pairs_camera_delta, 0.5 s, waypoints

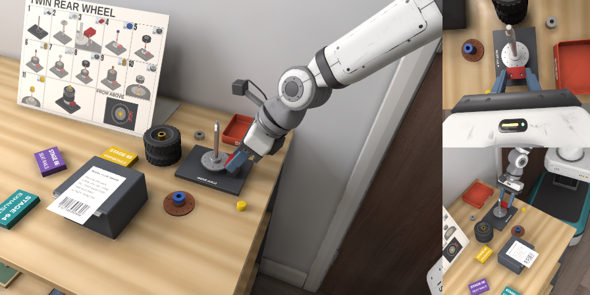R 31 25 666, -48 56 68, 36 -58 73, 39. Camera 492, 4 -77 -63

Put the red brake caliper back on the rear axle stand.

position x=+0 y=+0 z=+0 rotation rx=+0.0 ry=+0.0 rz=-0.1 grip=+12
